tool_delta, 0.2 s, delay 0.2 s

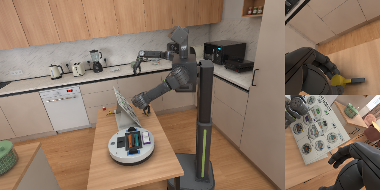R -103 493 1673, 0 100 0, -70 0 -72, 45, tips 13 10 104, 20 68 105, 6 68 105, -8 34 56, -18 33 50. L -43 802 1358, 0 100 0, -75 0 -66, 18, tips 12 -22 104, 20 -52 106, 5 -52 105, -8 -34 55, -18 -33 50. Base. Camera 1661, -4 41 91, 99 11 0

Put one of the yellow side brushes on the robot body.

R500500500500500500501t500499500i500500500m500500500r500500500l500500499 L523520472500500495484t501487497i499507498m500505498r500500496l501500497 B500500500
